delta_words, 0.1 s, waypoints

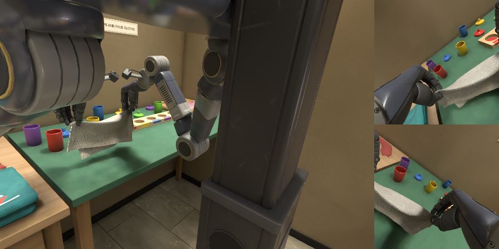R -226 238 818, -14 99 6, -76 -15 63, 4, tips 15 35 125, 22 54 126, 4 55 125, -12 47 122, -28 49 110. L -357 244 664, -9 99 13, 76 15 -63, 3, tips 15 -36 125, 21 -54 126, 4 -55 125, -13 -48 122, -28 -50 110. Base. Camera 417, 2 33 94, 100 -7 0

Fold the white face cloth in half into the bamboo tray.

R right 5 up 15 away 25 tipnear 1 cw 1 tipright 1 close 4t501504499i499496499m500499499r500502500l500501500 L right 5 up 5 away 25 tipnear 1 tipright 1 close 3t500498500i500502499m500501500r500500500l500500500 B500500500
